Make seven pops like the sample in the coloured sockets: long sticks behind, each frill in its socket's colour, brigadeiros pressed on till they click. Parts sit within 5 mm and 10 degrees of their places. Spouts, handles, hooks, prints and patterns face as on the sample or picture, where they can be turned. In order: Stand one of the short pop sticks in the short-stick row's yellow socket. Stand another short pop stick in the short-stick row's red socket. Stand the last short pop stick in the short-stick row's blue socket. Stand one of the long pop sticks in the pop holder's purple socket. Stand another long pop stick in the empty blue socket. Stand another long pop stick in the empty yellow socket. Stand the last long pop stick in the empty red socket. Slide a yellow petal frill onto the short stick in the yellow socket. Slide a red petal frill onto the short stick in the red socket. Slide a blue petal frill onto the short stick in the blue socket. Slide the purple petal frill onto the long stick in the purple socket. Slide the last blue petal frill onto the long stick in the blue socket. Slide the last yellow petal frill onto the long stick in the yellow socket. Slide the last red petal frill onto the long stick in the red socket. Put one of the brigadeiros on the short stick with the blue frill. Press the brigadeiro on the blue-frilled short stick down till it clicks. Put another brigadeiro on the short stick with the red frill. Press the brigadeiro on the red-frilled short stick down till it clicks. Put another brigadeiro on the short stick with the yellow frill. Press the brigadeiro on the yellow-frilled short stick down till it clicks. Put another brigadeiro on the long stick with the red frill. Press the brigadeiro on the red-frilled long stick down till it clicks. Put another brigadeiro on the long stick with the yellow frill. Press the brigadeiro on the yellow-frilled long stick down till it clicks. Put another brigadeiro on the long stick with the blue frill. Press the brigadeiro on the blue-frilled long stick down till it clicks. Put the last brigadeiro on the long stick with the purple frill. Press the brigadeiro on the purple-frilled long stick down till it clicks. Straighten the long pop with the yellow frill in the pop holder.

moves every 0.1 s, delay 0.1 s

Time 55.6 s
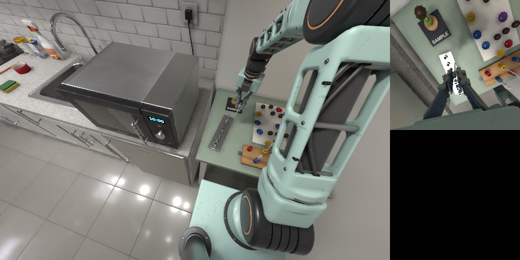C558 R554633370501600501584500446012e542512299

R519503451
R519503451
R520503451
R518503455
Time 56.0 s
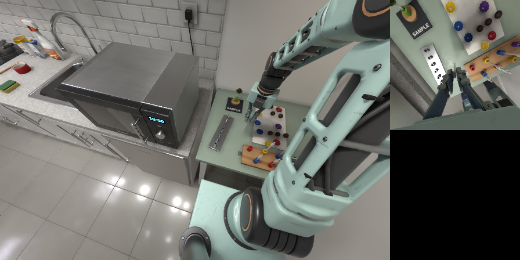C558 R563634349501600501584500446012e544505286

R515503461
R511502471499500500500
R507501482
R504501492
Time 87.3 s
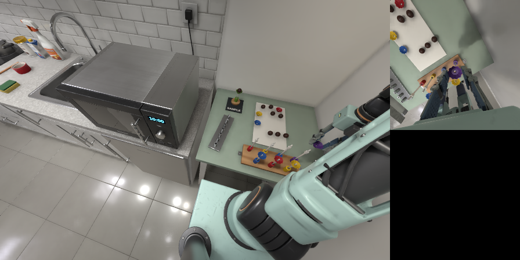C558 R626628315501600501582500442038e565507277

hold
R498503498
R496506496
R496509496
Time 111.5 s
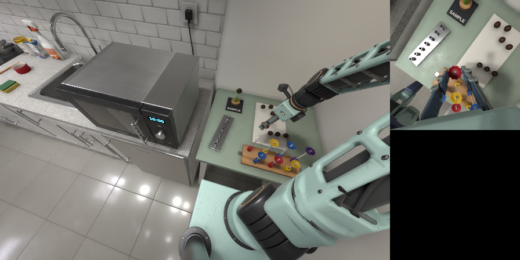C558 R579633342490598519583498555038e560503271

R479491479499497501500
R487494487
R495497495
R499499499
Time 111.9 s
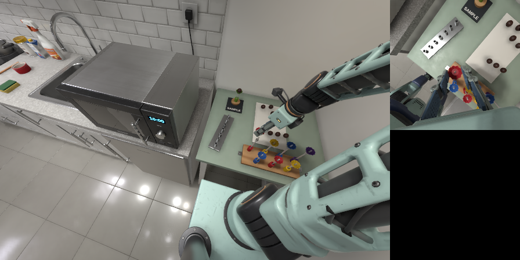C558 R569629332489598518581498559038e548499263

hold
hold
R502503497
R505506495
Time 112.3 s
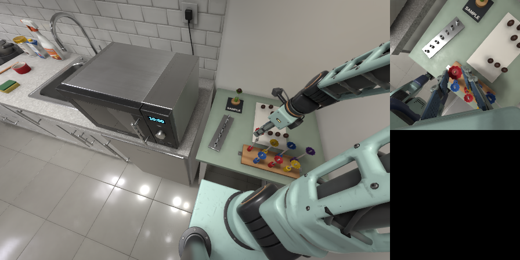C558 R569629331488598518581499559038e548499263

R505509495
R504511496500499500500
R502512497
R501512499
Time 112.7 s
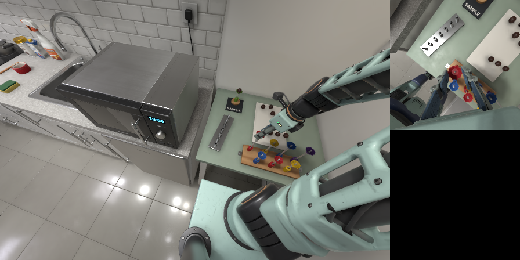C558 R571632329488598518580499560038e551500264

R499512500
R499511501
R500509500
R501507500
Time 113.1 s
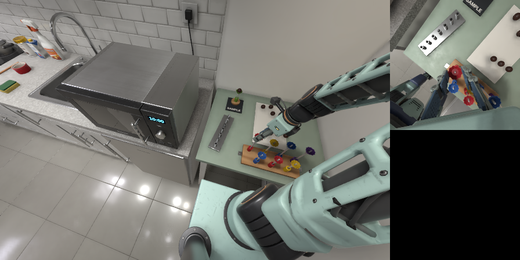C558 R571638329488598518580499560038e556502268

R500504500
R500502500500500500511
hold
hold
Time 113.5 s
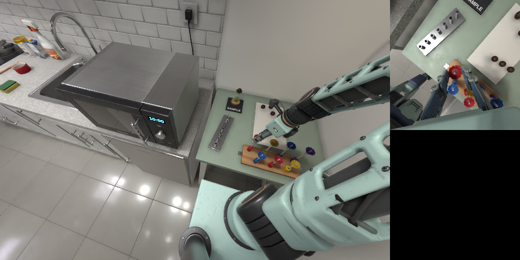C558 R571640329488598518580499560039e557502268

R500500500
R500499500
R500494500
R500486500
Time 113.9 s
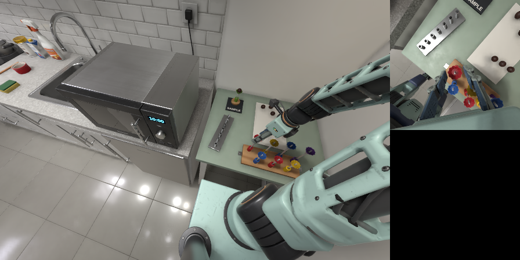C558 R571639329488598518580499560050e556502268

R503475502
R508470507500500500488
R521485517499499499500
R535507526497498498500
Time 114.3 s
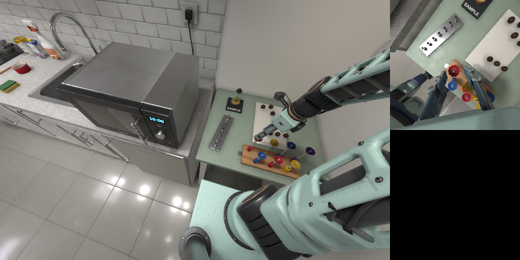C558 R574629332489598518580498560047e553500265

R541521531496496497500
R540525530496495496500
R537526528495495495500
R537528528495495495500
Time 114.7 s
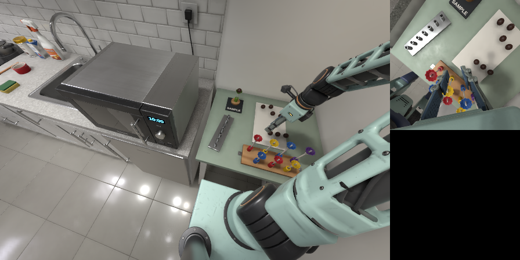C558 R589636342491599512577499564038e566507276

R533532525496495495500
R529536521496495495500
R520538515496495495500
R513538510497496496500
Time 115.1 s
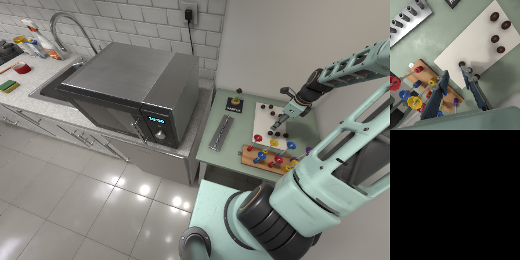C558 R605652354497600502571500571038e579524296

R507529505499498497500
R503519502
R500508500
R500502500
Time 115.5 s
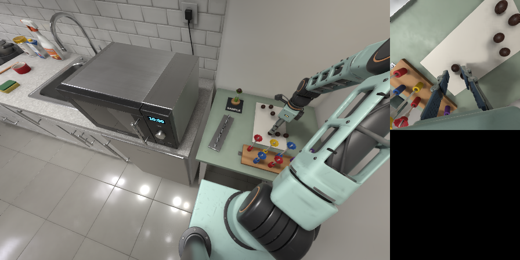C558 R607663356500600500569500572038e581530301

hold
R500500500
R500501500
R500504500
R501508500
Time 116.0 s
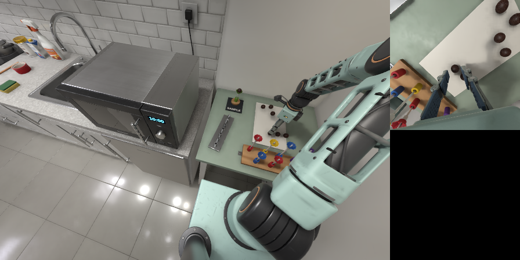C558 R607663356501600500569499572038e581530301

R501514500
R501517500
R500515500
R500510500
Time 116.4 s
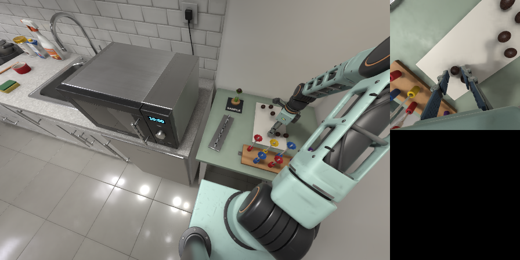C558 R608669356501600500569500573038e583533303

R500506500
R500503500
hold
hold
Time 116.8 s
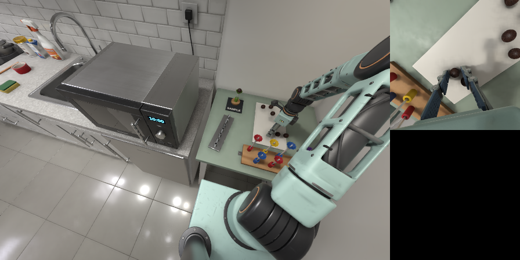C558 R608672356501600500569499572038e583535305

R500500500500500500487
hold
hold
hold
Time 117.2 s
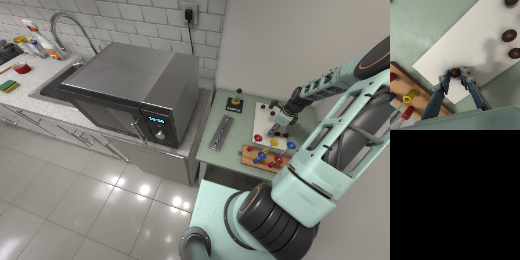C558 R608672356501600500569499572028e584535305

R500499500
R500494500500500500496
R500486500
R500472500
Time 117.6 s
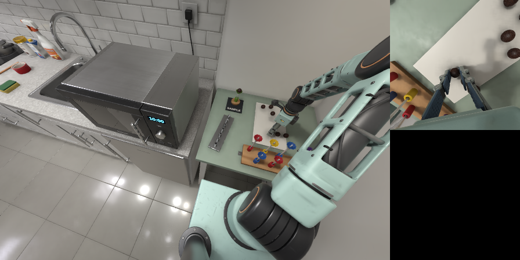C558 R608670356501600500569499572027e583534304

R500461499500502500500
R499453498500506500500
R498450498499510500500
R497447498499513501500
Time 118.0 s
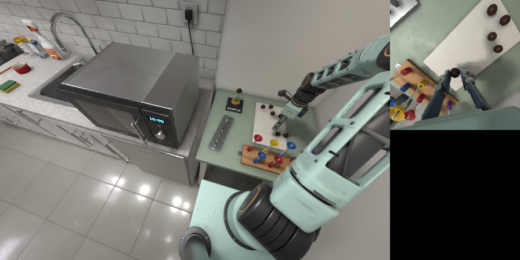C558 R607652355501600501573498568027e579525298

R497447497500515501500
R495448493500515500500
R492449489499515500500
R486454483499516500500
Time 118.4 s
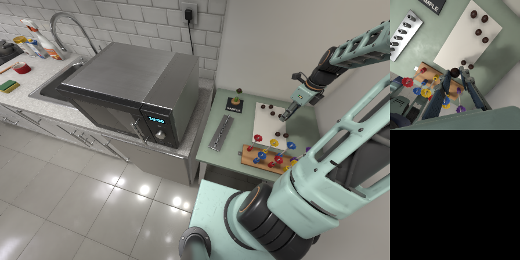C558 R605629353501600501586499550027e570514289

R481463475500516500500
R475479466500515501500
R470493460499515501500
R469500459499516501500
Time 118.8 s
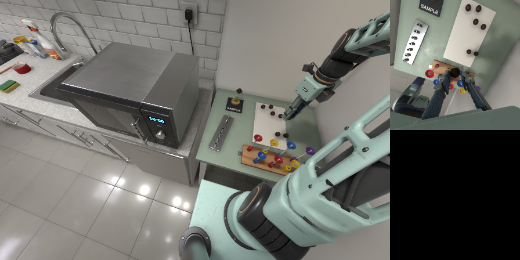C558 R596616341501600501596499528027e557504276

R468502458499516501500
R469506459499515500500
R471513461499515500500
R478525471499514501500
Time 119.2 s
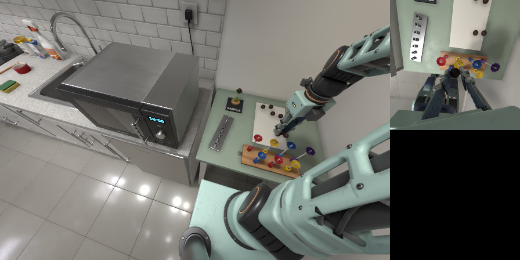C558 R582618323501600501600499505027e544498262

R485537480499513501500
R492541489500509500500
R496539494500506500500
R498528498
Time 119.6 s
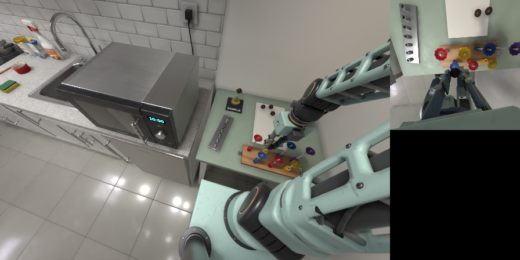C558 R576636315501600500599499487027e546499265

R500518500500501500500
R500508500
hold
R500500500
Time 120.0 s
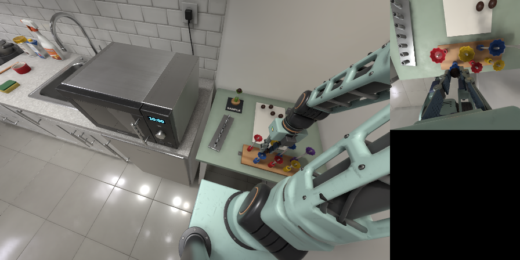C558 R576641315501600500599499486027e549500269

hold
hold
R499502498
R498505496
R499508495
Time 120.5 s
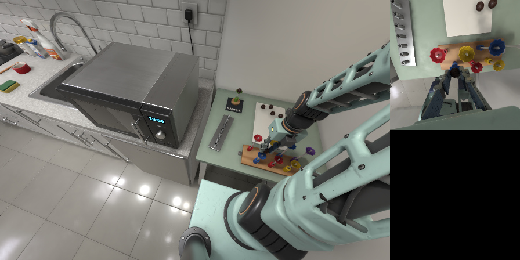C558 R576641314501600500599499486027e549500269

R499510496
R499511498
R500512500
R500510500
